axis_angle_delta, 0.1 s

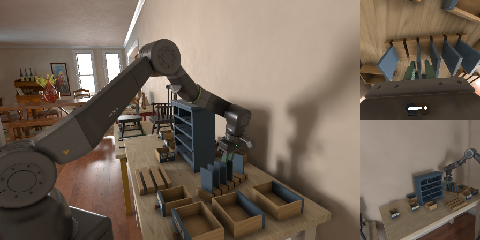R 410 559 880, -22 11 -97, -47 -88 0, 24. Base. Camera 533 -231 1252, -38 90 -21, 93 38 -4

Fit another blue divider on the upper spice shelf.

position: 0.1 0.0 -0.3; rotation: 0.64 -0.71 -0.29 0.2
base: 0.0 0.0 0.0
